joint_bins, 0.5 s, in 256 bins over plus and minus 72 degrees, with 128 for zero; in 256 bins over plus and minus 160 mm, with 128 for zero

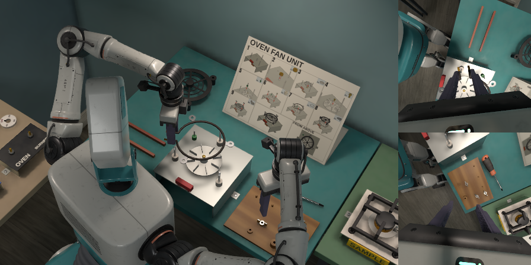R joints 149 56 -121 106 124 -101 -23, 375 -297 1058, 0 0 -100, 92 -39 0, 70. L joints 141 29 -109 110 -46 86 19, 344 101 1036, 0 1 -100, 79 62 1, 37. Torso joints 268. Base. Camera -348 -733 2419, 43 45 -79, 73 -69 1

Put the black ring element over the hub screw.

128 128 128 128 128 128 128 140 141 105 121 122 145 115 196 1 127 128 128 128
